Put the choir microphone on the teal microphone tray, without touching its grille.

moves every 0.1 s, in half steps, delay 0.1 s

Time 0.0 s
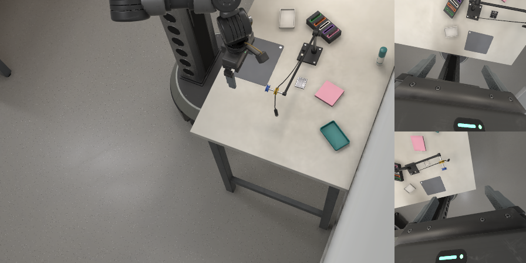C565 R474822439500600500457500410110e411746449 L500830540500600500457500410110e523741598

hold
R501510498500496496500
R501526494503488488500
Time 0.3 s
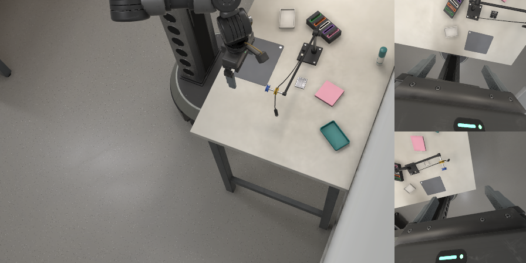C565 R474822439500600500457500410110e411746449 L500830540500600500457500410110e523741598

R501550487505476475500
R500570479507466465500
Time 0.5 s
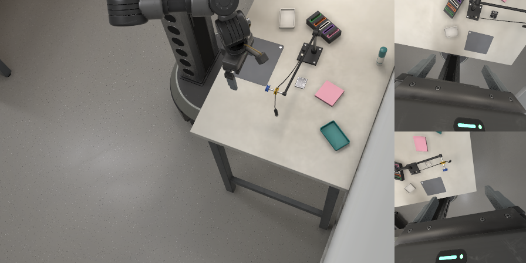C565 R474825438505600501461503408110e409748447 L500830540500600500457500410110e523741598

R503584476509460457500
R503590476508458454500
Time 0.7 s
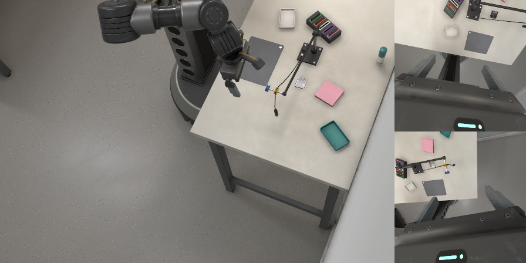C565 R475832436517599505473509404110e402756441 L500830540500600500457500410110e523741598

R504588477508458454500
R503588479507458456500
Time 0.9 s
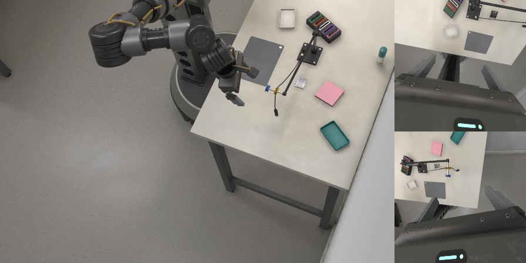C565 R475840434530595511488515402110e393769434 L500830539500600500457500410110e523741598

R504578481507462460500
R508564486505468468500e488700465
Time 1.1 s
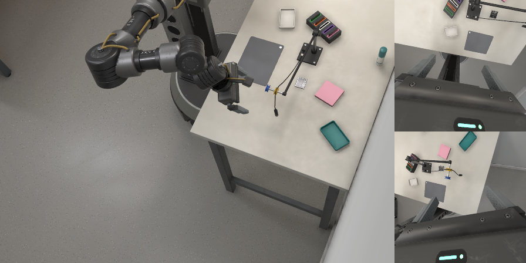C565 R475849432542589518504518402110e386786429 L500830540500600500457500410110e523741598

R508552491504472474500e516694477
R505550491504476477500e511652493
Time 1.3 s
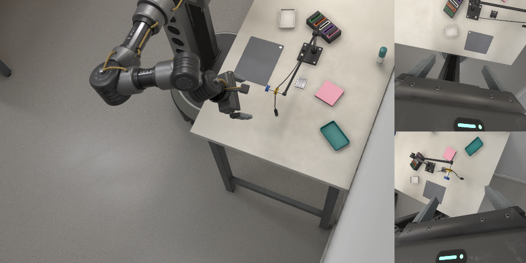C565 R476855430550583526519518404110e385815424 L500830539500600500457500410110e523741598

R498562487506474474500e488614512
R498574483507466465500e472576520
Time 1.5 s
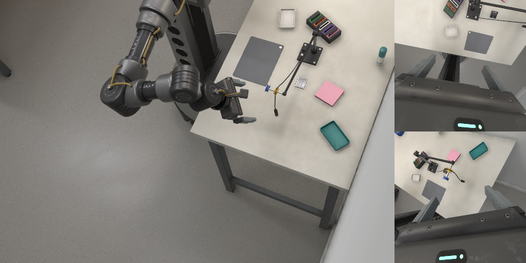C565 R477859430553579530526519405110e385822424 L500831539500600500457500410110e523741598

R499582478508460458500e472548520
R500586477508458456500
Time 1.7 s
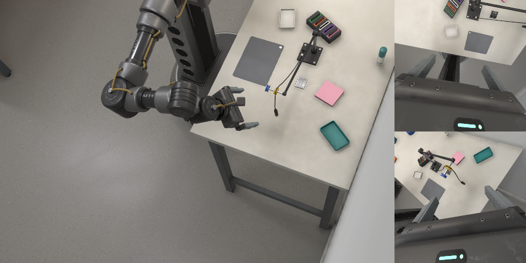C565 R476866428558572539539517410110e383830426 L500830540500600500457500410110e523741598

R503572479505466464500
R504554486505476473500
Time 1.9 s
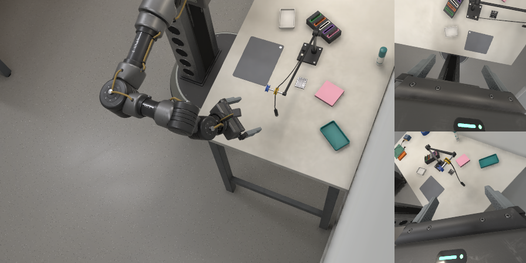C565 R476874426561562549553513416110e381832427 L500830540500600500457500410110e523741598

R503538490503482479500
R501536491502484480500e520486489
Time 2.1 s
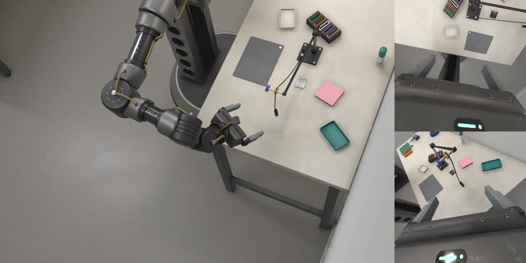C565 R477879425562556554560510421110e382831426 L500830539500600500457500410110e523741598

R501536491501484482500
R500538488504482481500
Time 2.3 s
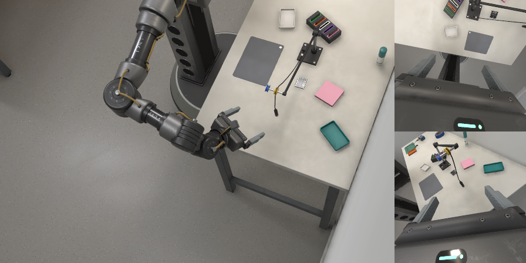C565 R476882424563552558565506424110e384830425 L500830540500600500457500410110e523741598

R500542488504482481500
R502530492504486486500
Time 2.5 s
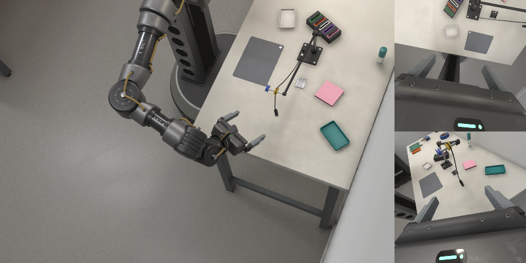C565 R476886423562547562570503428110e387831424 L500830540500600500457500410110e523741598

hold
R502502501
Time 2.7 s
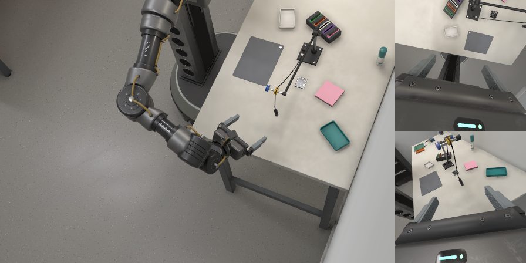C565 R477889422562544565573500431110e392835423 L500830539500600500457500410110e523741598

hold
hold
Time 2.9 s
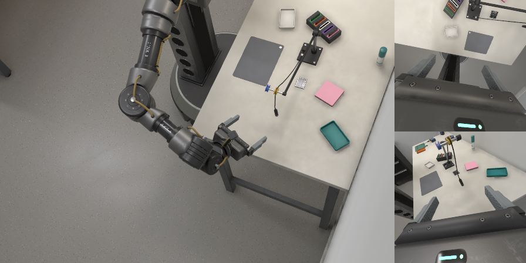C565 R477889422562544566573500432110e393835423 L500830540500600500457500410110e523741598

hold
R514514515500500500460
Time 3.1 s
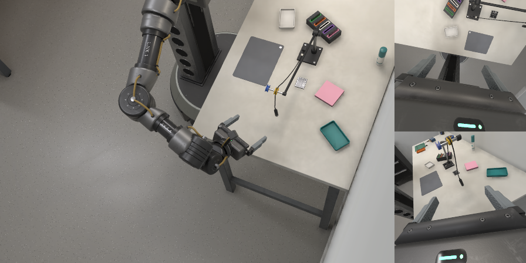C565 R477889422561544566573500432110e393835423 L500830540500600500457500410110e523741598

R527528532500500500460
R542546550500500500460
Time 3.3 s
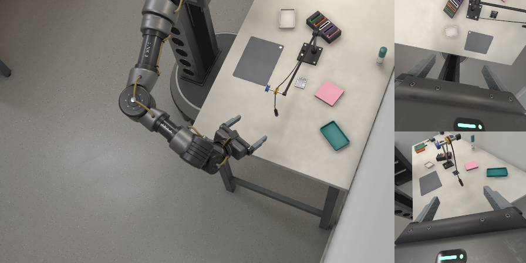C565 R478890423561544566573500432097e393836423 L500830539500600500457500410110e523741598

R551550555498500499460
R559554562500500500464
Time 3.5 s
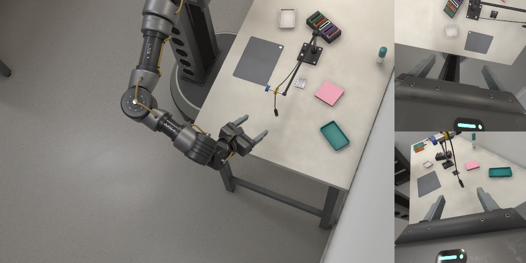C565 R482895428561544566573500432069e394840424 L500830540500600500457500410110e523741598

R559550562
R553544559
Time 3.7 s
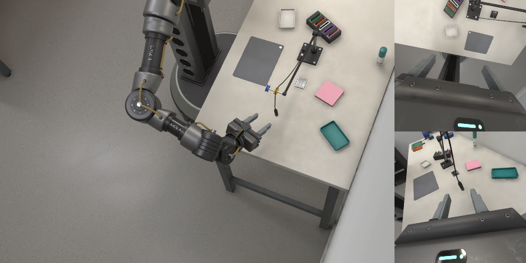C565 R488900434561544566573500432040e396845425 L500830540500600500457500410110e523741598

R546532552
R534520541
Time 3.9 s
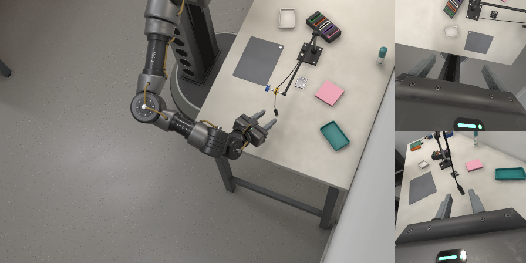C565 R493904439561544566573500432040e398851427 L500830539500600500457500410110e523741598

R527512530
R518506520
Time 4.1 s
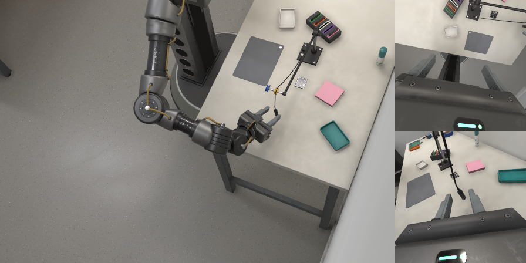C565 R496906443561544566573500432040e400854428 L500830540500600500457500410110e523741598

R512502512
R506500506
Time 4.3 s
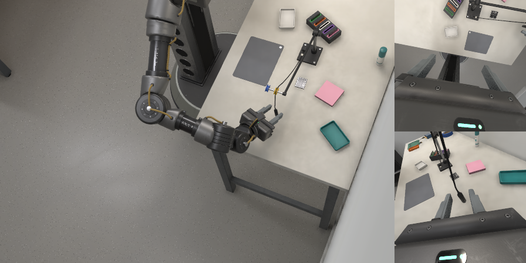C565 R498906445561544566573500432040e401856428 L500830540500600500457500410110e523741598

hold
hold
